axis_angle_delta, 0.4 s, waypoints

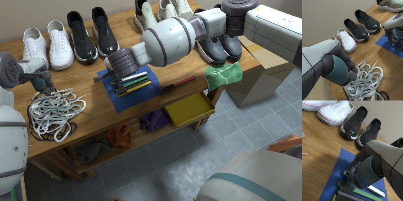R 749 84 792, 4 -5 -100, 97 -24 5, 6, tips 21 45 153, 30 71 154, 6 72 154. L 734 344 936, -1 0 -100, -91 42 1, 0, tips 21 -51 153, 30 -66 155, 6 -66 154. Base. Camera 196 320 1495, 44 -35 -83, -60 -80 1

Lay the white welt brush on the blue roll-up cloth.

right position: -1.7 0.4 2.3; rotation: 0.40 -0.06 0.91 1.0; gripper: 0.0; thumb: 0.1 1.5 -0.5; index: -0.1 -0.9 -0.3; middle: 0.0 -0.4 -0.2
left position: 0.0 0.0 0.0; thumb: 0.1 -0.3 -0.1; index: -0.1 0.3 -0.1; middle: 0.0 0.0 0.0
